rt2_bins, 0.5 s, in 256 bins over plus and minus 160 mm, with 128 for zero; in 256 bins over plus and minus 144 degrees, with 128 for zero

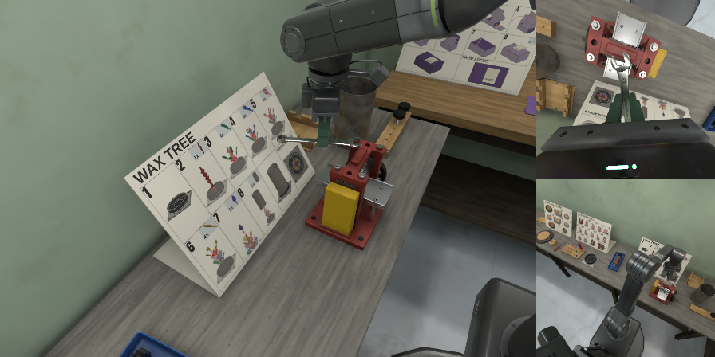R 541 -152 214, -1 0 -100, -39 92 1, 13. Camera 327 355 626, 42 -59 -69, -84 -54 -5

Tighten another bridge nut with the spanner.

0 157 72 111 128 128 108 255
